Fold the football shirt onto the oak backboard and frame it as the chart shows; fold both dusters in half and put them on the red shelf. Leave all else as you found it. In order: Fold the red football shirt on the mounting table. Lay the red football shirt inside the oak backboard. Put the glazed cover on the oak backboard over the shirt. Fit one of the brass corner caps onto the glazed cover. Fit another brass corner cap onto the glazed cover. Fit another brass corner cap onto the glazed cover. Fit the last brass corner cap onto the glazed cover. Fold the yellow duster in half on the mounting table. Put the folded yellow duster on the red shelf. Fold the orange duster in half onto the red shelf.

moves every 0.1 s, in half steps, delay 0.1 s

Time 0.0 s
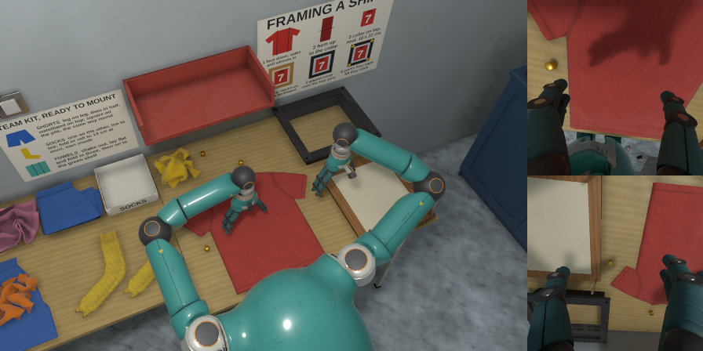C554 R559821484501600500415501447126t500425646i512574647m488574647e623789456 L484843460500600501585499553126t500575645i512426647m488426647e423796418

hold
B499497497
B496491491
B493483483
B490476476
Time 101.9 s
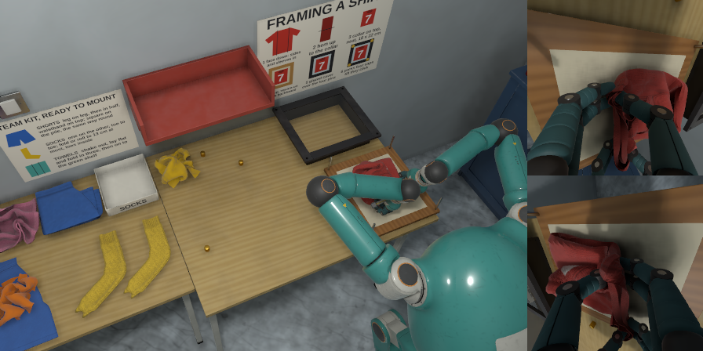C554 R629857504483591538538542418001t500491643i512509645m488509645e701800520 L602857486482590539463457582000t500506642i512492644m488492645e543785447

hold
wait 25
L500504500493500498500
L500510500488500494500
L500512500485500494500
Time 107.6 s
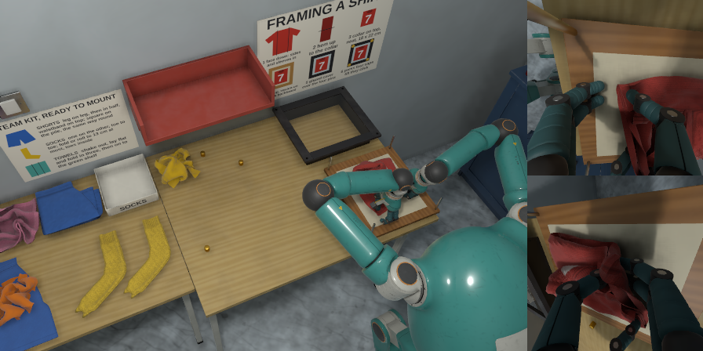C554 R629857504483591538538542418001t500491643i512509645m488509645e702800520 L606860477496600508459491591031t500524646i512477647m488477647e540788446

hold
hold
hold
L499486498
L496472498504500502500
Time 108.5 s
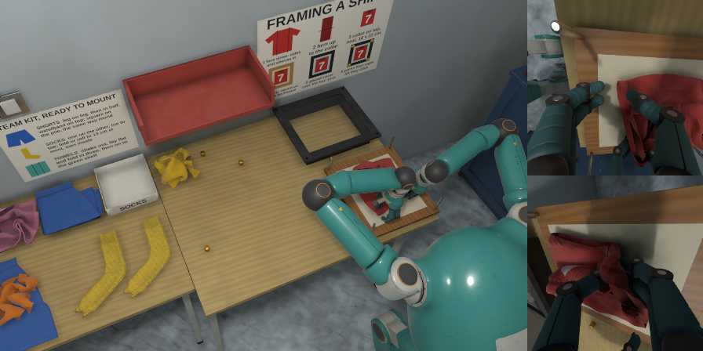C554 R629857504483591538538542418001t500491643i512509645m488509645e702800520 L605853476495599511459488590031t500524646i512477647m488477647e539784444

L479458536497500500500
L472460549496500498500
L466466558495500496500
L464470562493500498500
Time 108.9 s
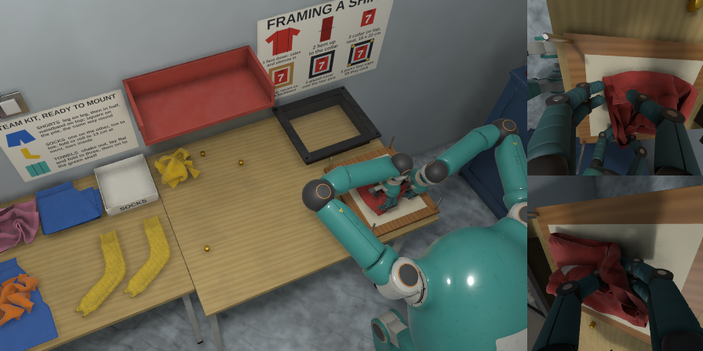C554 R629857504483591538538542418001t500491643i512509645m488509645e702800520 L601844483496599510459489590031t500524646i512477647m488477647e539781441

L471478557493500498500
L477484552493500498500
L483490548493500498500
L487492542493500498500
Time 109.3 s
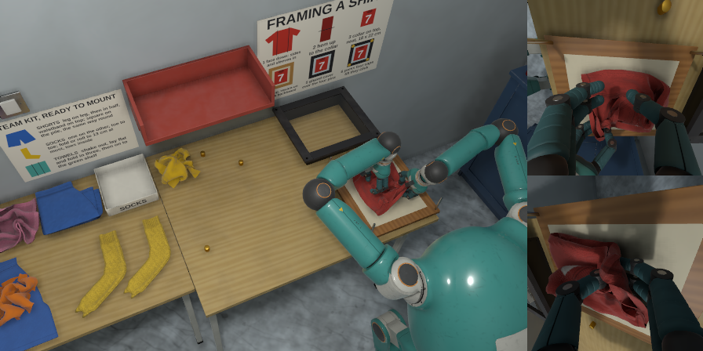C554 R629857504483591538538542418001t500491643i512509645m488509645e701800520 L594838496498600504459495591031t500524646i512477647m488477647e540782444

L488496537493500498500
L491498532496500498500
L496500518
hold
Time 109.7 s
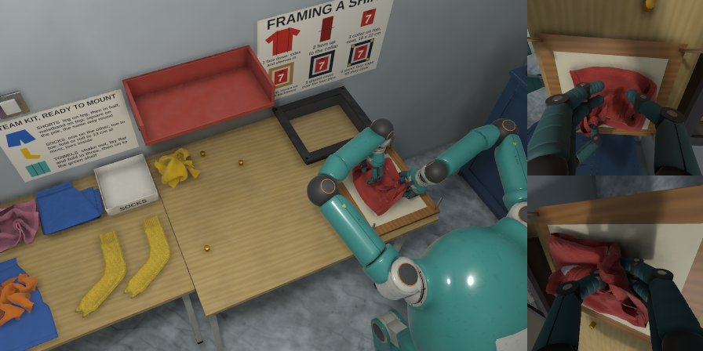C554 R629857504483591538538542418001t500491643i512509645m488509645e701800520 L592837504500600499459501591031t500524646i512477647m488477647e543784448

hold
hold
hold
hold
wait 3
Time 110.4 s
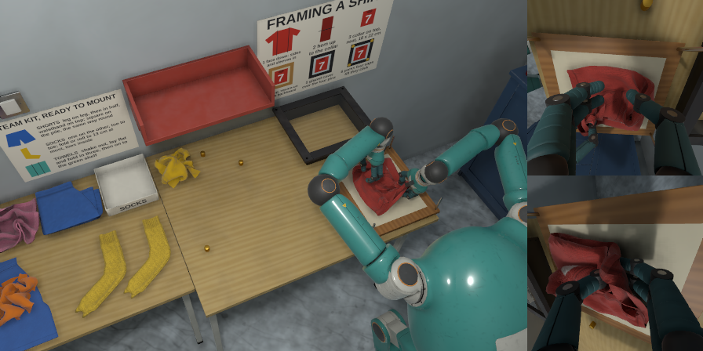C554 R629857504483591538538542418001t500491643i512509645m488509645e702800520 L592837505500600500459500591031t500524646i512477647m488477647e544784448

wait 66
L506506511t500501500i500499500
L512512519t500502500i500498500m500498500
L516518525
L517524530t500503500i500497500m500497500
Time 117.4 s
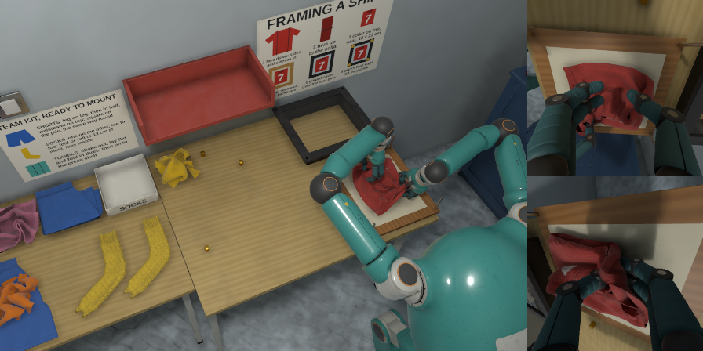C554 R629857504483591538538542418001t500491643i512509645m488509645e701800520 L593839507500600500459500591033t500526646i512476647m488476647e545785450

L518532531e525510524
L518540531i500498500
L516544528
L511548524
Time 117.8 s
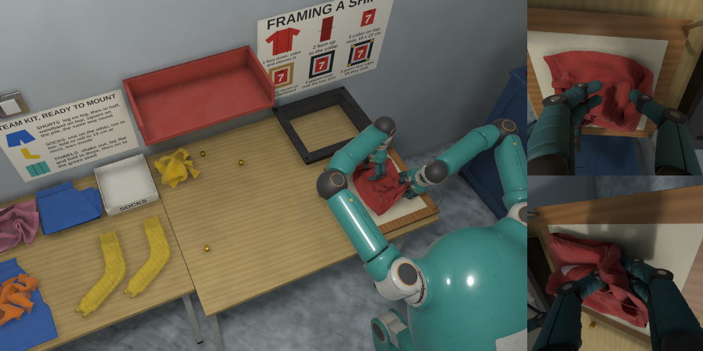C554 R629857504483591538538542418001t500491643i512509645m488509645e701800520 L597846514500600500459500591037t500528646i512474647m488474647e551788455

L506546515502500499500
L502542506
L501534502
L500526500
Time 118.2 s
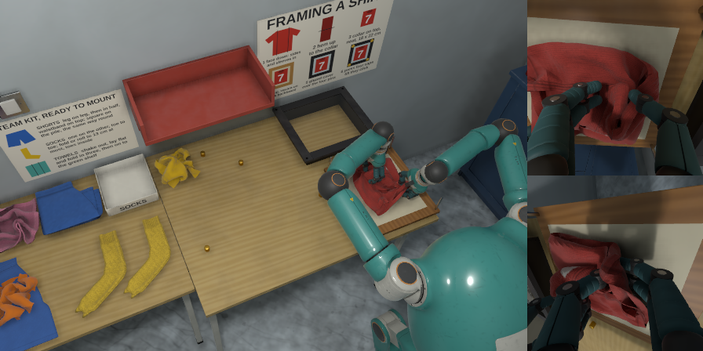C554 R629857504483591538538542418001t500491643i512509645m488509645e701800520 L598855517500600500459500591038t500528646i512473647m488474647e553793458

L500514500
L500504500
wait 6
Lt500500499
hold
hold
L500502500i500501500m500502500
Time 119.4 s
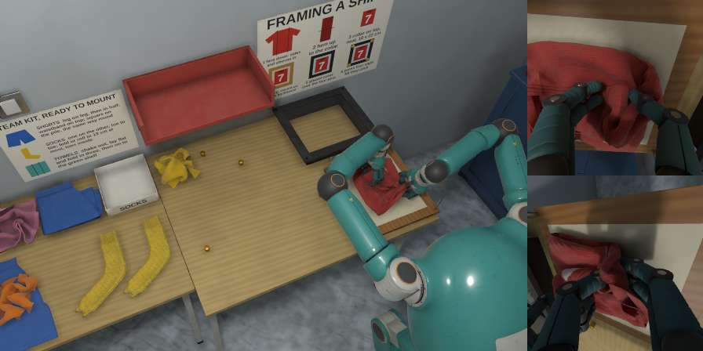C554 R629857504483591538538542418001t500491643i512509645m488509645e701800520 L598859517500600500459500591038t500528645i512473647m488474647e552795459

Lt500494499i500505499m500506499
L500502497t500485496i500512497m500512496
Lt500477492i500518494m500518494
L502502499t500478491i500518494m500518494
L502502499t500484494i500514496m500514496
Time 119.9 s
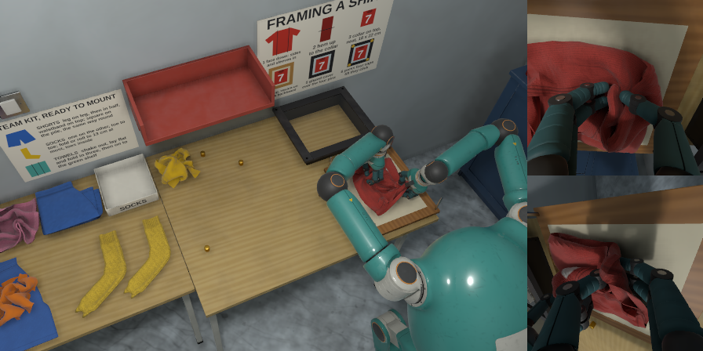C554 R629857504483591538538542418001t500491643i512509645m488509645e701800520 L598859517500600500459500591007t500510640i512487643m488487643e552795459

Lt500490497i500510498m500511497
Lt500490497i500510497m500511497
Lt500489496i500511496m500512496
Lt500488494i500512495m500513495
Lt500487494i500513495
Lm500514494
hold
Lt500486493
Li500513494m500515494
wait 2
